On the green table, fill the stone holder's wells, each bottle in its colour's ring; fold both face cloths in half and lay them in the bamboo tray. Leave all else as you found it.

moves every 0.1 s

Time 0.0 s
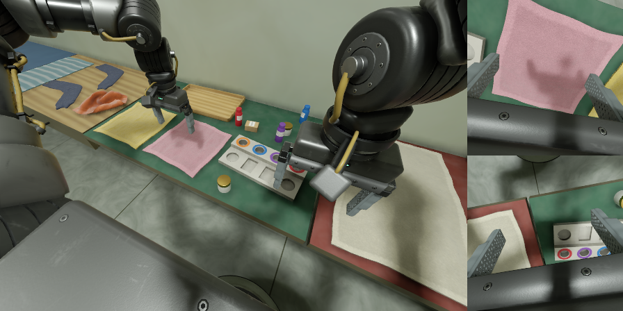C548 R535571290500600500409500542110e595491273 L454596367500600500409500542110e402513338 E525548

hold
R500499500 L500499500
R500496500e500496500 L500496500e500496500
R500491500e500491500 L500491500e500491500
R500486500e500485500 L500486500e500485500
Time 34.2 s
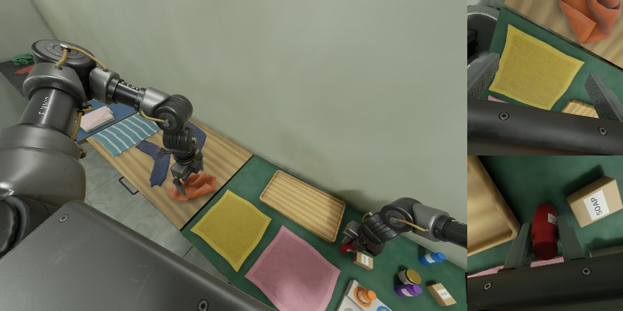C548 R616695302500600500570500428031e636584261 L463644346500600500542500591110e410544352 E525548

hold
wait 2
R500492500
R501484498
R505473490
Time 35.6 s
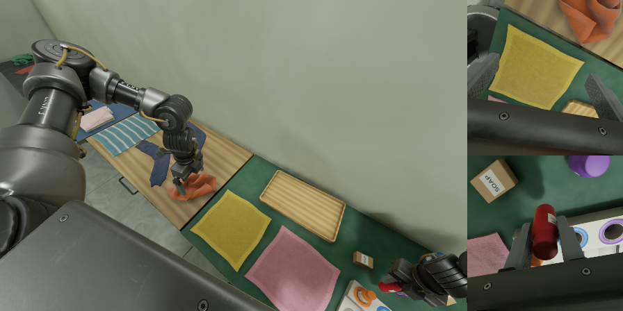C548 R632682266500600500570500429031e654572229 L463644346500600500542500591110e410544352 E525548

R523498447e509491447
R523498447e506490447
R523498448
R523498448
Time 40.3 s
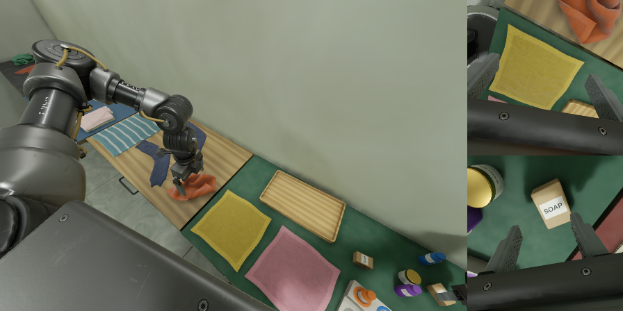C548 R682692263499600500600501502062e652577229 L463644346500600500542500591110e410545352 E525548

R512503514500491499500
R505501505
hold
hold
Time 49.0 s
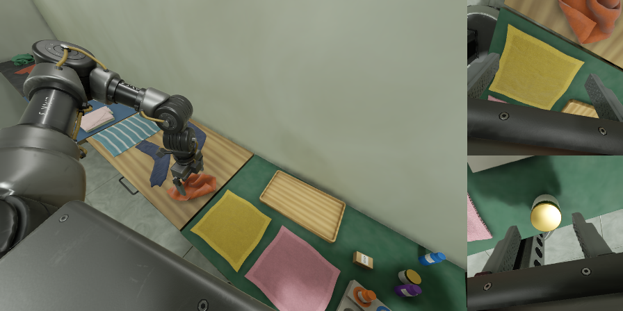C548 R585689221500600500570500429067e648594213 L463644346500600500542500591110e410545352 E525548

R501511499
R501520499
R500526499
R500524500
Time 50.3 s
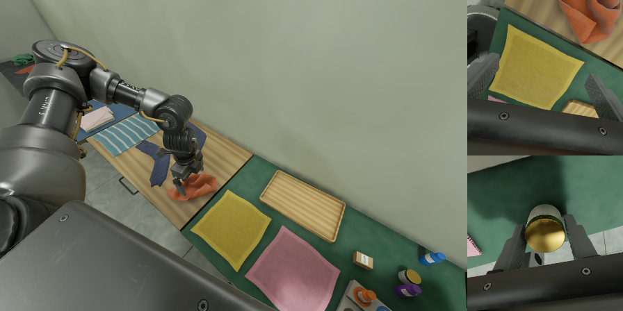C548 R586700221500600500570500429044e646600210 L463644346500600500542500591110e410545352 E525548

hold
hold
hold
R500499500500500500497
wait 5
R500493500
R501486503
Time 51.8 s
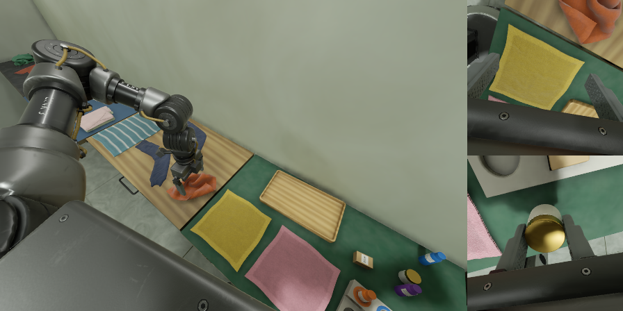C548 R590692231500600500570501429044e648593219 L463643346500600500542500591110e410544352 E525548

R521494550e501484532
R520496545e500487527
R515502532
R508508518
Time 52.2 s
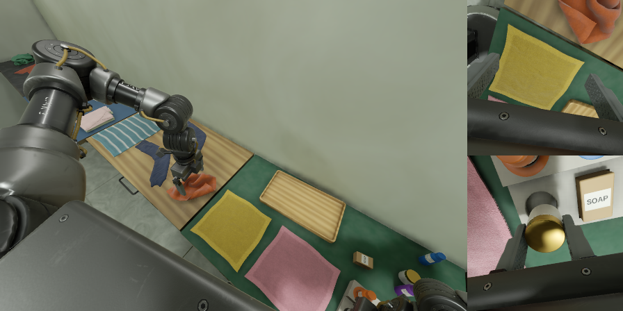C548 R598691248500600500570500429044e649588229 L463644346500600500542500591110e410545352 E525548

R503507507
R501503502
hold
hold
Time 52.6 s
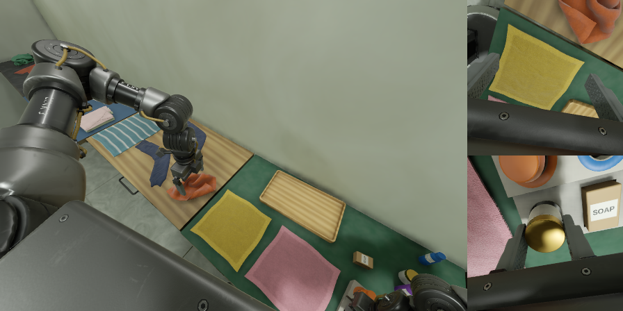C548 R599693250500600500570500429044e648589230 L463644346500600500542500591110e410544352 E525548

R500504499499500500500
R501508499499500501500
R501512499
R501512499
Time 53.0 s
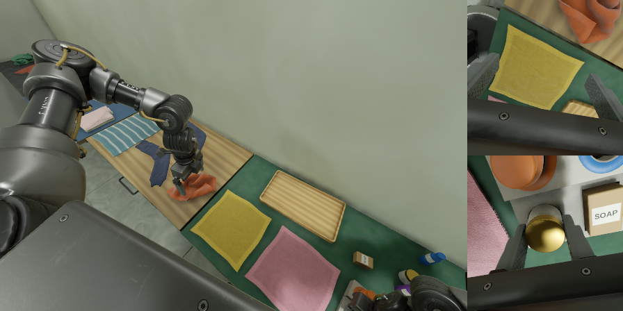C548 R599697250499600499570500429044e648590230 L463644346500600500542500591110e410544352 E525548

R499508499
R500503500
hold
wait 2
R500500500500500500518
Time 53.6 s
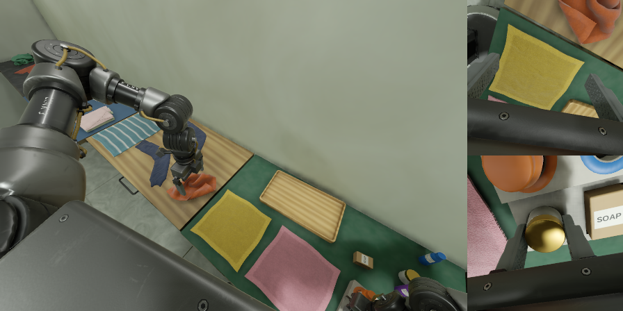C548 R599698250499600499570500429044e647592229 L463644346500600500542500591110e410544352 E525548

hold
hold
hold
R499495500
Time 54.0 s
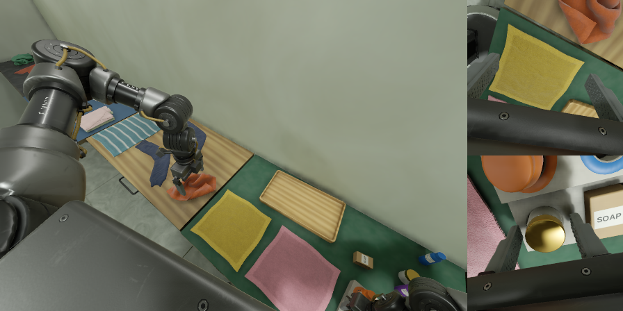C548 R599698250499600499570500429062e647592229 L463644346500600500542500591110e410544352 E525548

R499487500
R501472501
R504457504
R509453511499505500500e510467507
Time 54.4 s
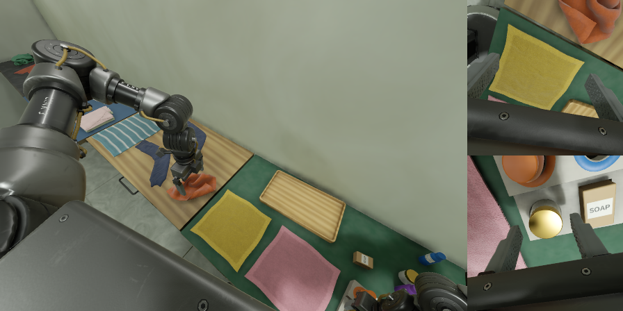C548 R599688251499600499570500429062e649586229 L463644346500600500542500591110e410544352 E525548

R515461522499514500500e508469509
R521476531499524500500e505476509
R525490535500532499500e502486508
R526499536500535499500
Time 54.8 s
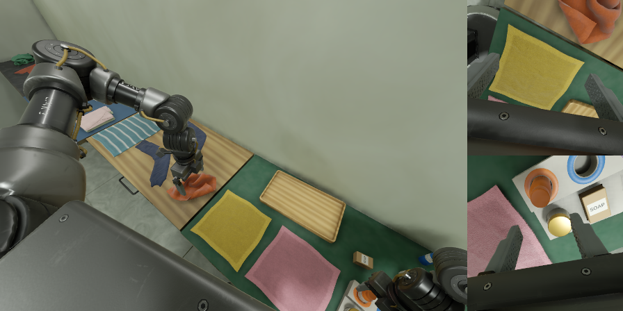C548 R607677261499600499547500412062e652576232 L463644346500600500542500591110e411545352 E525548

R526503536500535499500
R526503536500535500500
R526504536500535499500
R526505535500535499500
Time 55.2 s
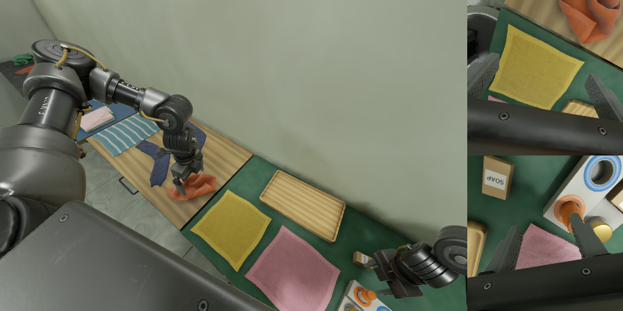C548 R617678275499600499501499400062e651576237 L463644346500600500542500591110e410544352 E525548

R525507536500536499500
R523514533501532499500e492507517
R521526529501524499500
R516531521501515499500
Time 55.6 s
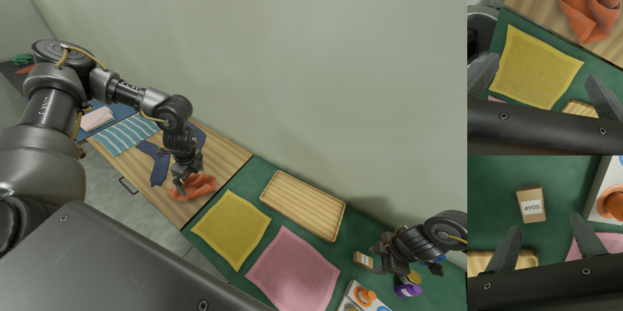C548 R626684288500600500459500409062e647579243 L463644346500600500542500591110e410545352 E525548

R508529511500507500500
R502519504
R500510500
R500502500
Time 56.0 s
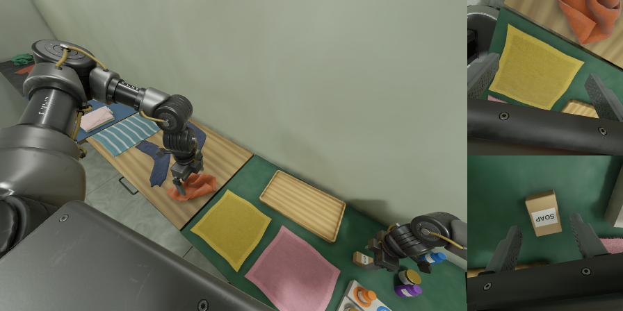C548 R628693291500600499453499412062e644585247 L463644346500600500542500591110e410544352 E525548

hold
hold
R501509500
R501517499
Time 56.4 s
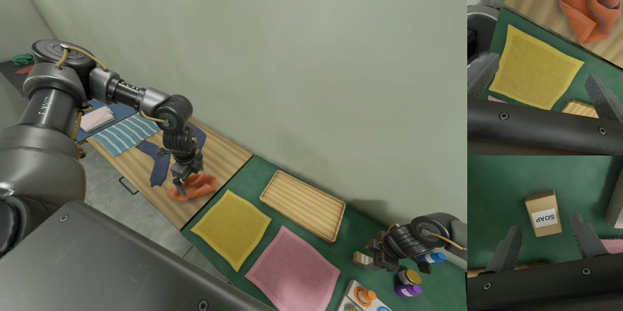C548 R629694292500600500453500412062e644585247 L463644346500600500542500591110e410545352 E525548

R500523499
R500521500
R500514500
hold
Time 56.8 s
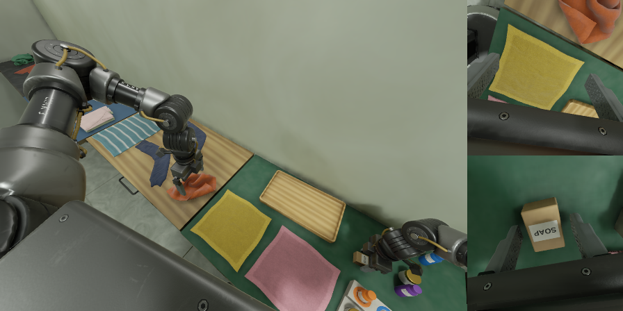C548 R629702291500600499453499412062e641591248 L463644346500600500542500591110e410545352 E525548

hold
hold
R500500499
hold
hold
R500500499
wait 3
R500500500500500500476
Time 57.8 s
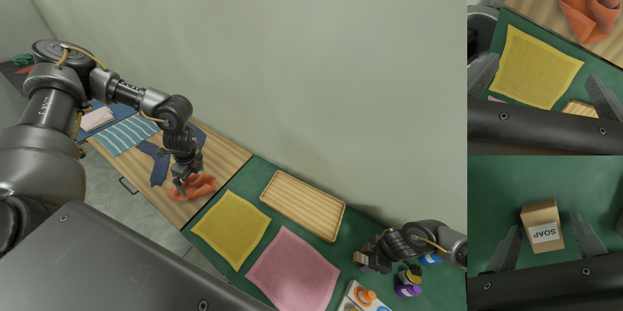C548 R629702291500600500453500412062e641591248 L463644346500600500542500591110e410545352 E525548

hold
hold
hold
hold
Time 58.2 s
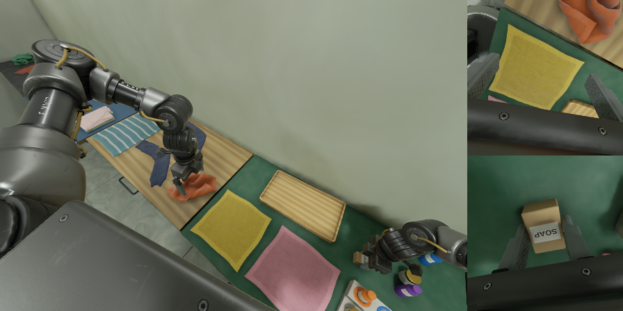C548 R629702291500600500453500412040e641591248 L463644346500600500542500591110e410545352 E525548

R500500500500500500496
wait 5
R500500501
hold
hold
hold
R500491500
R500482498
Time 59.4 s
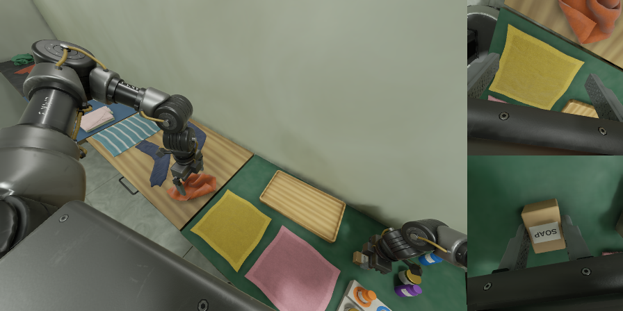C548 R629701291500600500453500412040e641590248 L463644346500600500542500591110e410545352 E525548

R500469489501497500500
R498464478500492500500e519474479
R498472463500483500500e520476470
R497486454500475500500e517482467
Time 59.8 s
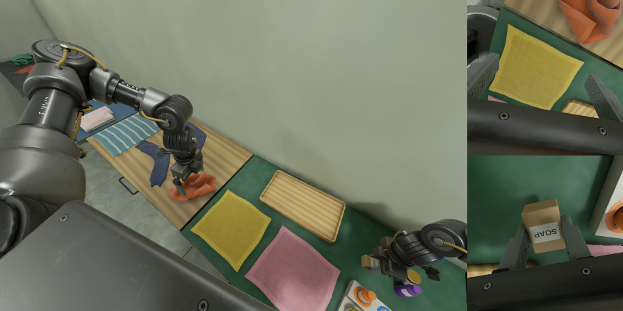C548 R628689284500600500463501407040e648581240 L463644346500600500542500591110e410545352 E525548

R497498447500471500500e514490462
R497500448500470500500
R497501447499470500500
R496501447499470500500
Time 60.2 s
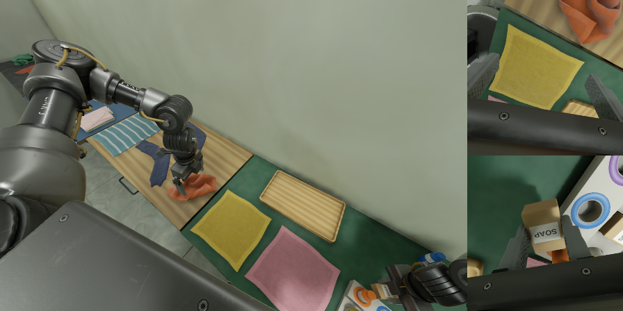C548 R627689263501600500503500400040e653578224 L463644346500600500542500591110e410545352 E525548

R496501448500471500500
R496501448500471500500
R497501448500471500500
R497501448500470500500
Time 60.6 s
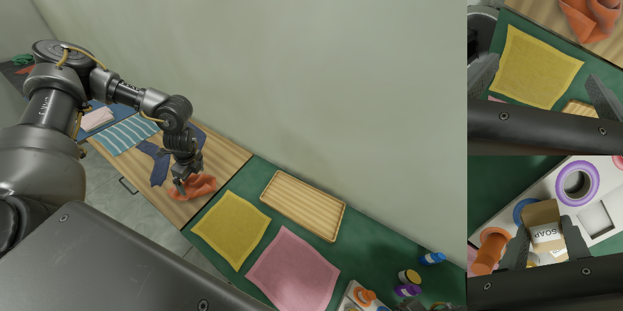C548 R626689243501600500541500409040e655576208 L463644346500600500542500591110e410545352 E525548

R497504449500471501500
R497508454500474501500
R499514469500484500500
R500517484
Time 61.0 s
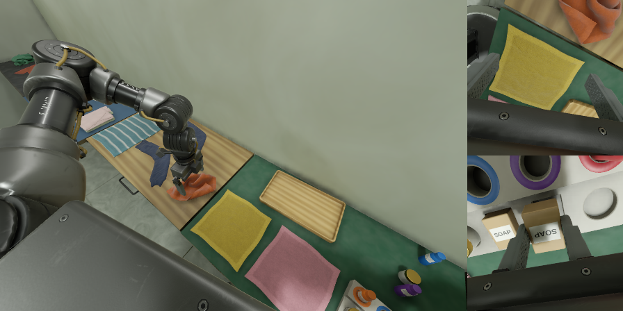C548 R625692225500600500569500428040e654574195 L463644346500600500542500591110e410545352 E525548

R500512497
R500505500
hold
R499500499500499500500
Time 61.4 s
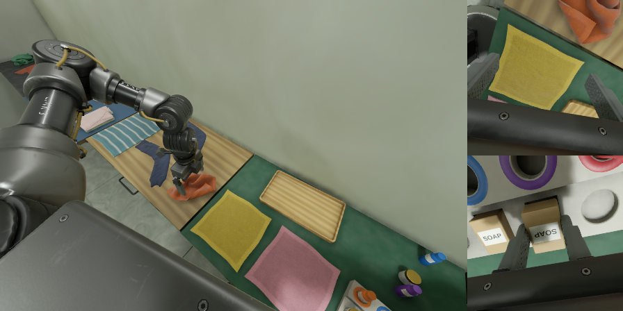C548 R625695224500600500570500428040e654576195 L463644346500600500542500591110e410545352 E525548

hold
hold
R500499501
R500502501
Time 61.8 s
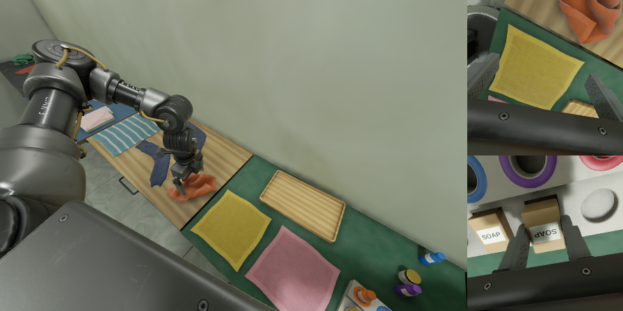C548 R625695224500600500570500429040e654576196 L463644346500600500542500591110e410545352 E525548

R500506500
R500511499
R501513499
R501511500
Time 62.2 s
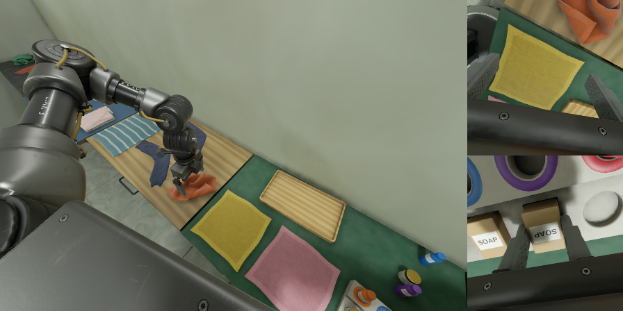C548 R625699224500600500570500429040e653579197 L463644346500600500542500591110e410545352 E525548

hold
hold
hold
hold
R500501500500500500516
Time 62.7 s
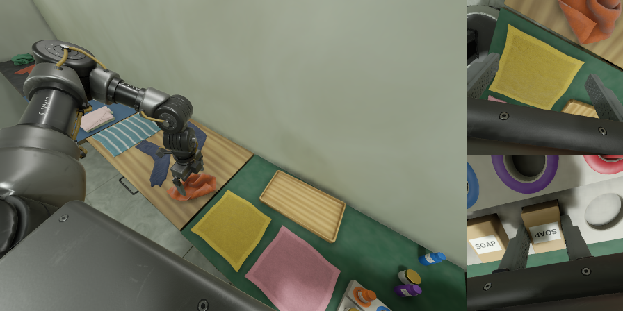C548 R625700224500600500570500429040e653579198 L463644346500600500542500591110e411545352 E525548

hold
hold
hold
R500496500
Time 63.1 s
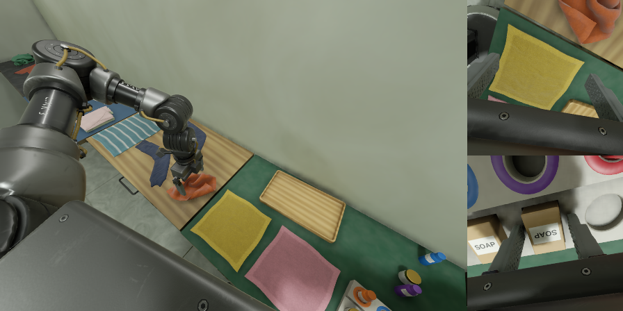C548 R625701224500600500570500429056e653579198 L463644346500600500542500591110e410545352 E525548

R500489500
R503479505
R509470514
R516469527
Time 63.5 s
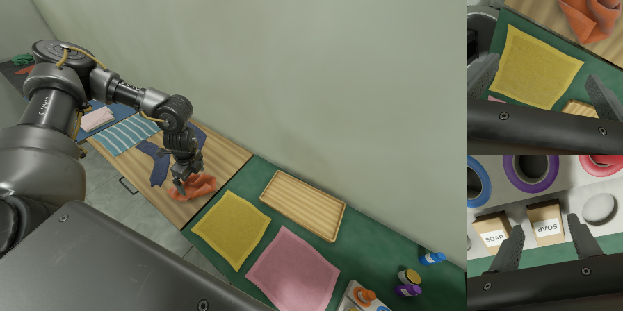C548 R626693226500600500570500429056e654575196 L463644346500600500542500591110e410545352 E525548

R523476537
R527483544
R529486547
R529487547
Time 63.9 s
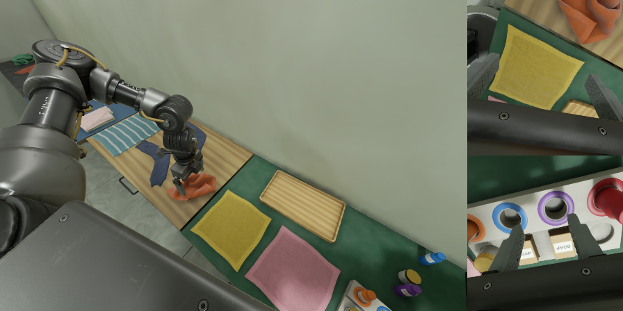C548 R636685242500600500570500429056e655572202 L463644346500600500542500591110e410545352 E525548

R529487547
R528487545
R527487544e500495534
R523488538
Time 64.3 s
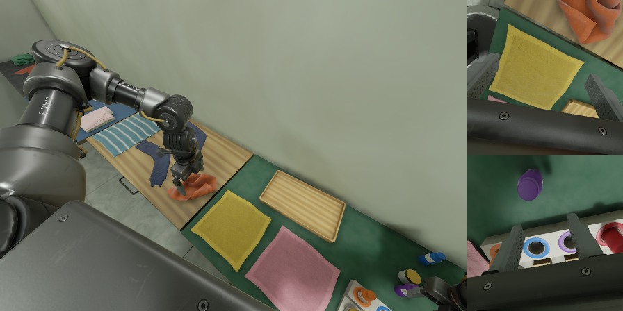C548 R647680260500600500570500429056e656571214 L463644346500600500542500591110e410545352 E525548

R517491528
R509496515
R503498505
R501499500
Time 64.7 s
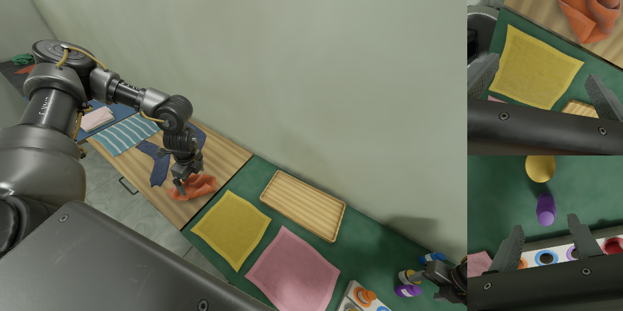C548 R652678267500600500570500429056e655570220 L463644346500600500542500591110e410545352 E525548

hold
hold
R500509500
R500519500500501500500
